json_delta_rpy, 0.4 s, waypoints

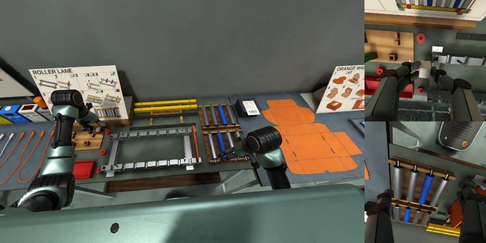R 334 -270 130, 21 0 -98, -30 95 -6, 126, tips 0 -75 146, 12 74 147, -12 74 147. L 508 400 126, 0 2 -100, 2 -100 -2, 15, tips 0 16 144, 12 -16 146, -12 -17 146. Base. Camera 124 -6 731, 55 -5 -83, -8 -100 0

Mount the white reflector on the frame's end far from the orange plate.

{"right": {"position": {"x": -0.4, "y": 0.0, "z": 0.1}, "rotation": {"roll": 0.1, "pitch": 0.0, "yaw": 0.0}, "thumb": {"thumb_x": 0.0, "thumb_y": 0.1, "thumb_z": 0.0}, "index": {"index_x": 0.0, "index_y": -0.1, "index_z": 0.0}, "middle": {"middle_x": 0.0, "middle_y": -0.1, "middle_z": 0.0}}, "left": {"position": {"x": 3.6, "y": -32.6, "z": -8.1}, "rotation": {"roll": 0.0, "pitch": 0.1, "yaw": -0.5}, "grip": 0.01, "thumb": {"thumb_x": 0.0, "thumb_y": -31.1, "thumb_z": -18.7}, "index": {"index_x": 0.0, "index_y": 25.3, "index_z": -12.3}, "middle": {"middle_x": 0.0, "middle_y": 26.3, "middle_z": -11.8}}, "base": {"forward": 0.1, "left": 0.1, "turn_left": 0.0}}
